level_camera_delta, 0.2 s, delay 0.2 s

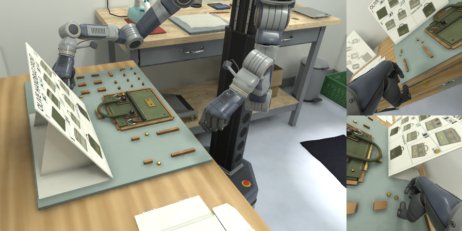R -379 607 1062, 0 100 -3, -11 -3 -99, 13, tips 17 26 106, 18 65 107, 7 43 74, -10 40 66, -21 40 59. L 151 567 791, 0 100 0, 88 0 48, 11, tips 18 -29 106, 17 -66 108, 6 -44 74, -9 -40 66, -21 -39 59. Base. Camera 640, 2 55 84, 100 -4 0

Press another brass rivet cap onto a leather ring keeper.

R506509500500500501498t500502500i500501500m500500501r500500500l501500501 L500500500500500500501t500500500i500500500m500500500r500500500l500500500 B500500500
